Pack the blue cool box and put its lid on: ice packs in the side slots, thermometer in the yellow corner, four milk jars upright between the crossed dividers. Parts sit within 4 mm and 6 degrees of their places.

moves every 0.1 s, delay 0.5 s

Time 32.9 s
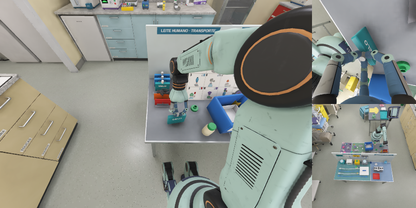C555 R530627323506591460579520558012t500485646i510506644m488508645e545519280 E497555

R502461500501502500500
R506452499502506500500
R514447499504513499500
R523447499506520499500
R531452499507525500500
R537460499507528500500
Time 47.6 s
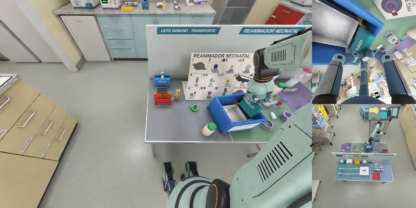C555 R630610336544589492589457514012t500487646i513506646m487508646e565515272 E497555

R501521493507499496500
R500520496504499496500t501507497m515491491
R500516499502500497500t501508496
R500509500t501508496m516491490
R500503500500500499500t501508496i486497493
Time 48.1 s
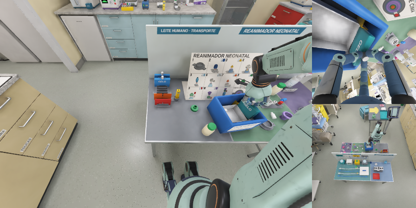C555 R631617334545589499589456511012t500487646i513506646m487508646e565514270 E497555

Rt501508497i485496493m517490490
Rt501508496i485496492m518490489
Rt501506497i488496494m514492492
Rt500502499i496499498m505497497
R501501500t500499500i501501500m499501500
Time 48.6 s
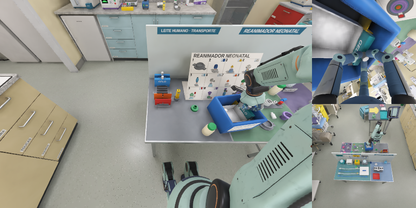C555 R630623333548588504587452509012t500488645i513506646m487508646e565515271 E497555

R500500500t500497500i503502500m498502500
R499499500t500497500m498501500
R498496500
R498493499
R498490499
R498486500t500494500i505503500m496503499
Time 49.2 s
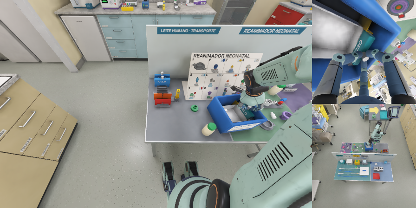C555 R630623333548587503587451509015t500487645i514507646m485509647e565515271 E497555

R496478501t500493501i505504500m496502500
R493473503499499500500t500494501m496502500
R483474509498494502500t500497501
R471478517497489504500
R458483524497485505500t500498500
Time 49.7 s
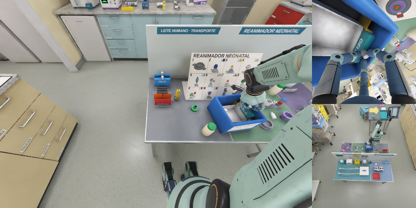C555 R629620332549587503587451509020t500484645i516508646m483510647e563513269 E497555

R449489529497482505500t500499500
R445491530497480505500
R445492531497480505500
R446492531498481505500
R445492531498481505500
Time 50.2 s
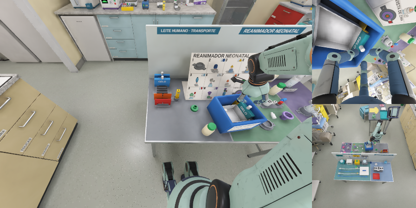C555 R619607338545589506587455521032t500477646i521512646m479512646e559511263 E497555

R445492531499480504500
R446492531500480503500
R445492531500480503500
R445493531500480503500
R445495531501480503500
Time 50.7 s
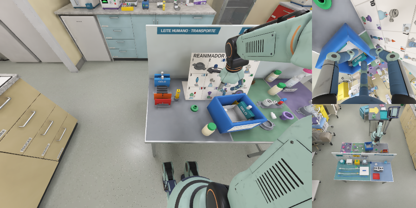C555 R589602354534593515577463553033t500476646i521512646m479512646e555511265 E497555

R444497532502479502500
R445501532502479502500
R446507531502480502500
R447515530503480501500
R448521530504480500500
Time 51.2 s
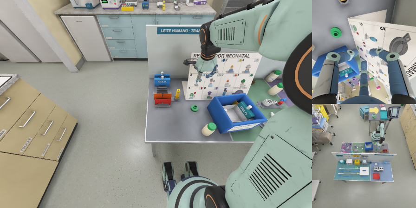C555 R559598371522594525554467577033t500476646i521512646m479512646e551515272 E497555

R452524528504482500500
R456526525504483500500
R469526518504487500500
R483524510503492500500
R493514504
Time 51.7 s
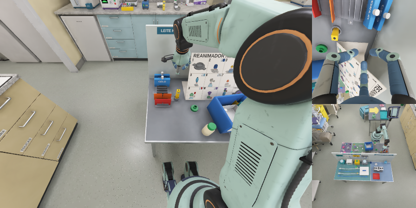C555 R529601387509594534522465591033t500476646i521512646m479512646e544523285 E497555

hold
hold
hold
hold
R500513500500499501500
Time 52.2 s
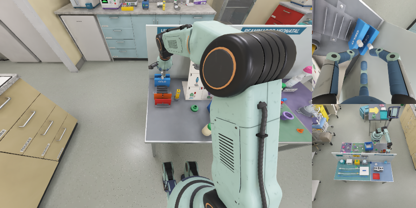C555 R511614396501592540501460592033t500476646i521512646m479512646e538530293 E497555

R499525499
R499528499
R499523500
R500514500
hold
R500500500
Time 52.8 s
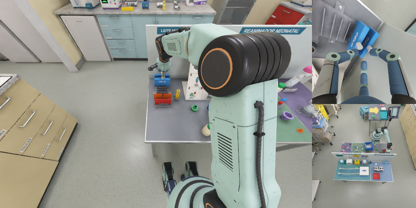C555 R511618397500592540500460592033t500476646i521512646m479512646e538531294 E497555

Rt500505500i496498500m505497500
Rt500503500i499499500m502499500
Rt500506498i492495497m509495497
Rt500504500i496498500m504498500
hold
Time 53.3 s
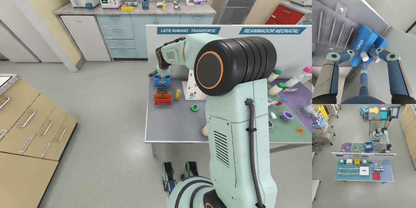C555 R511626396500592540500460592033t500476646i521512646m479512646e537533296 E497555

Rt500502501i499500501m502499501
Rt500504501i497498501m503498501
Rm503498500
Rt500504498i494497497m506496497
Rt500508495i488493493m513493492
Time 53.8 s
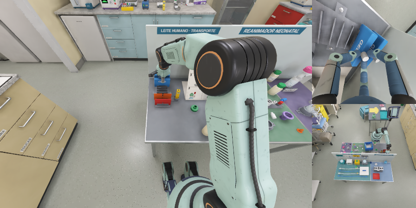C555 R511626396500592540500460592019t500483646i515509646m485509646e537533296 E497555

Rt500508495i488494493
Rt500507496i490495494m511495494
Rt500508496i488494493m512494493
Rt500509495i487493492m514493492
Rt500510495i486493492m515493491
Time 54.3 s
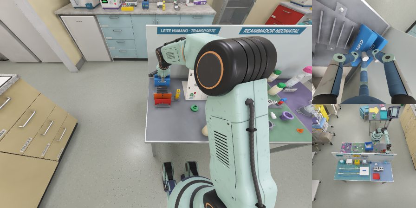C555 R511626396500592540500460592014t500486646i513507646m487507646e537533296 E497555

R500497500t500511494i485493491
R500487500m516492490
R500473499i484492490
R502459498
R506450496500499501500t500513493i482491489m518491489
R515445492m519491488
R524444487500498501500
R532448483500498501500
